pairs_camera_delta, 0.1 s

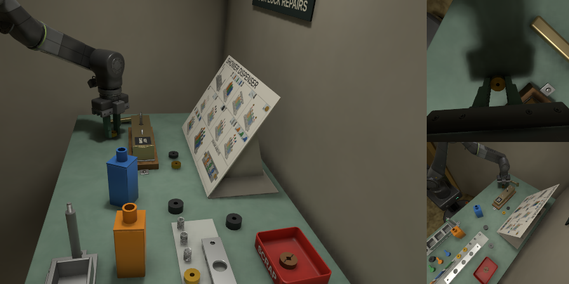R -327 -32 1074, -8 89 45, 53 -34 77, 25. Camera 498, 8 -89 -45

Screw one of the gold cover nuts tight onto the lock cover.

position x=+12 y=-31 z=-13 rotation rx=+0.6 ry=-7.6 rz=-3.8 grip=-24
